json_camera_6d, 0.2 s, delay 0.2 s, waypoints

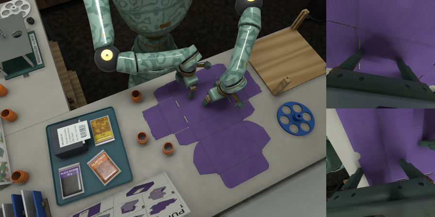R 98 -101 1015, 1 42 91, 43 82 -39, 105. L 231 -43 992, -7 27 96, -91 38 -17, 101. Camera 907, 1 -40 -92
{"right": {"position": [0.098, -0.101, 1.015], "rotation": [0.903, -0.393, 0.172, 0.429, 0.816, -0.387], "gripper": 0.105}, "left": {"position": [0.231, -0.043, 0.992], "rotation": [0.416, 0.883, -0.217, -0.907, 0.384, -0.174], "gripper": 0.101}}

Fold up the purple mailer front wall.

{"right": {"position": [0.102, -0.102, 0.988], "rotation": [0.906, -0.388, 0.169, 0.419, 0.767, -0.486], "gripper": 0.104}, "left": {"position": [0.230, -0.042, 1.002], "rotation": [0.417, 0.885, -0.206, -0.906, 0.388, -0.168], "gripper": 0.101}}
